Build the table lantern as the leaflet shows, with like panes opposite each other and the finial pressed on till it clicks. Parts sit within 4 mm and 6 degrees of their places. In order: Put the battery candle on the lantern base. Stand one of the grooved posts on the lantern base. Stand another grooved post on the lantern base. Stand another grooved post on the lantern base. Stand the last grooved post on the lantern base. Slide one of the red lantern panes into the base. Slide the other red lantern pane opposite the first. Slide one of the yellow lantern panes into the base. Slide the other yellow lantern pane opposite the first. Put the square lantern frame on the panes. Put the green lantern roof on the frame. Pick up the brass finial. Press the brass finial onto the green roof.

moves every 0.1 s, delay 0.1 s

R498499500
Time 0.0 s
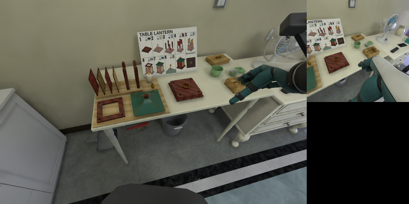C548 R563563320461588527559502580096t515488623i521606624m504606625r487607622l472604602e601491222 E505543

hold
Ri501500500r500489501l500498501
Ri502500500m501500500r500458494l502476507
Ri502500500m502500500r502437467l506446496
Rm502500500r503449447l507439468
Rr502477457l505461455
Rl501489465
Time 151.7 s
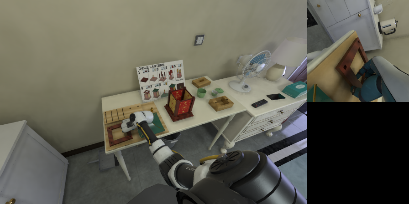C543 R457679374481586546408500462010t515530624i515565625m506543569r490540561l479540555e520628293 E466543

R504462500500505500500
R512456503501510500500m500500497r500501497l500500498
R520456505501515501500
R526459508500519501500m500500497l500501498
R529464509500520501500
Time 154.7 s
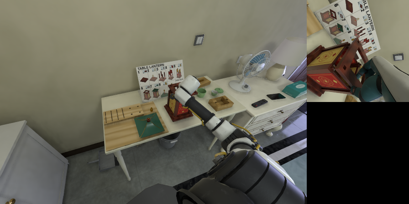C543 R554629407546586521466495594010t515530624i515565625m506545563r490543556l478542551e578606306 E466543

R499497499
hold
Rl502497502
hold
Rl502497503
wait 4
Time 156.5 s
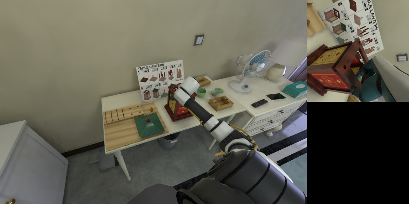C543 R554633407546587519465498594010t516530624i515565625m506545563r490543556l480538554e576608306 E466543

hold
R500499499
R500500499500499500500
R500501499
R499500499
R499502499
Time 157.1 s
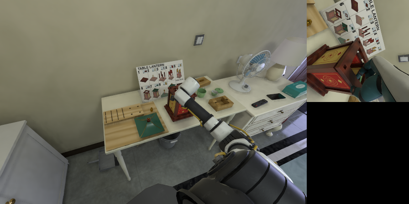C543 R554634407545587519464498593010t516530624i515565625m506545563r490543556l480538554e576608306 E466543

R499504499501500500500
R499506499
R499505498
R499502499
hold
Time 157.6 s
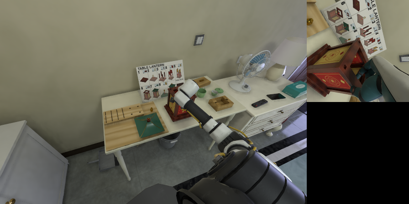C543 R554637407545587519464498593010t516530624i515565625m506545563r490543556l480538554e575609305 E466543

R499498499
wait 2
Rt503521493i504479493l500500501
Rt501500500i500499500l500500501
Rt500498500i500502500l501500500
Rt500496500i499504500l501500500
Rt499489499i499510499m500499503r500499502l500500501
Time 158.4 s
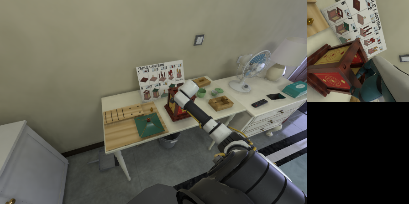C543 R554637407545587520464498593014t516527624i516567626m506545563r490543556l479538554e575609305 E466543

Rt499487500i499511500m500499507r500498506l500500502
Rt499492500i500506500m500498507r500499504
Rt500498500i500501500m500499507r500497504l500500502
Rt500501500r500498504
Rm500500503r500499505l500500502
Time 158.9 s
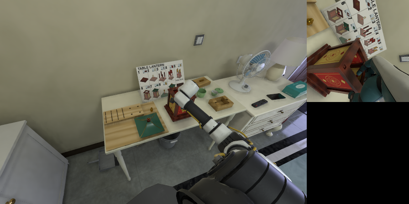C543 R554637407545587520464498593029t515516624i515577625m506543571r490541561l479538556e575609305 E466543

hold
hold
Rl500501501
hold
R499493499
R499483499
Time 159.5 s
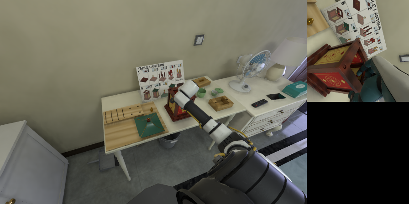C543 R554637407545587520464498593028t515517624i515577625m506543574r490540566l478539559e575609304 E466543

R495475498500499500500
R486473495500497500500
R474478490500493499500
R460486485499488499500
R452496483499486500500
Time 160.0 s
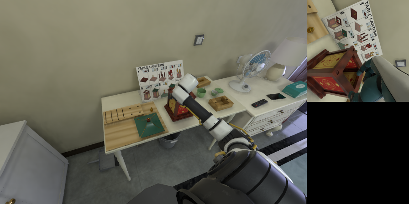C543 R547627404545587523458498591028t515517624i515577625m506543574r490540566l478539559e576607307 E466543

R449503482500485500500
R450508482500484500500
R451511482500484500500
R452515483500484499500
R453519483500484499500
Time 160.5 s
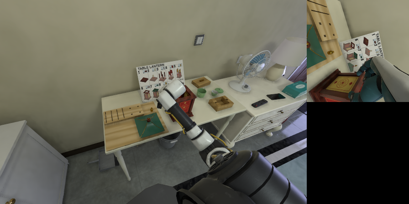C543 R522630396537587533435499576028t515517624i515577625m506543574r490540566l478539559e560620302 E466543

R454522483499484500500
R456525483499484500500
R459528485500484500500
R463533486500485500500
R470536488500487500500
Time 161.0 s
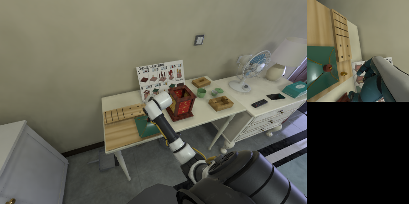C543 R499643389528586542416500555028t515517624i515577625m506543574r490540566l478539559e541629293 E466543

R479537491500489500500
R488533495500493500500
R495526497
R499516498500499501500
R500506499
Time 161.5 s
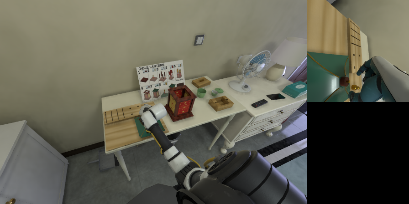C543 R491660386522586545410500543028t515517624i515577625m506543574r490540566l478539559e535632286 E466543

R500500499
hold
hold
R499507499
R499515499
R499518499500500499500
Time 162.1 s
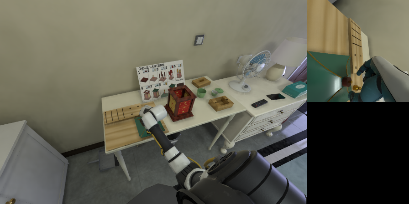C543 R491662386521587545410500543028t515517624i515577625m506543574r490540566l478539559e536632285 E466543

R499514499
R499507499
R500502499
hold
hold
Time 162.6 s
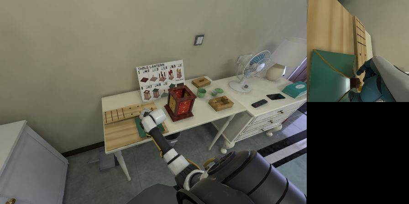C543 R491669386522586545410500543028t515517624i515577625m506543574r490540566l478539559e535633284 E466543

hold
Rt500505500i500495500
hold
Ri500495500
Rt500504500i500495500
Ri500495500
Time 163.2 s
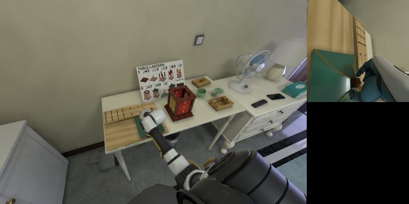C543 R491669386522586545410500543021t515521624i515571625m506543574r490540566l478539559e535633284 E466543

Rt500503500i500495500
Rt500504500i500495500
Ri500495500
Rt499504500i500495500
Rt500504500i500500499
Rt500501500i500497499
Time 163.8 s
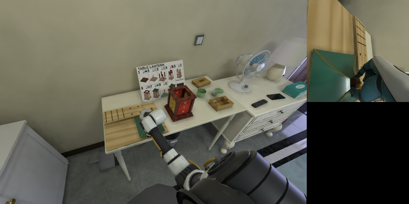C543 R491669386522586545410500543012t515527624i515565626m506543574r490540566l478539559e535633284 E466543

Rt500505499i501492498r500500499
Rt501510497i502487497m500500497r500500497l501501498
Rt501512497i502486496
R499494499m500500497r500500497l501501497
R499486499t501513497i502486496m500500497r500500497
R499474499i502487496m500500497l500500498
R499464499m500500497r500500497l500500498
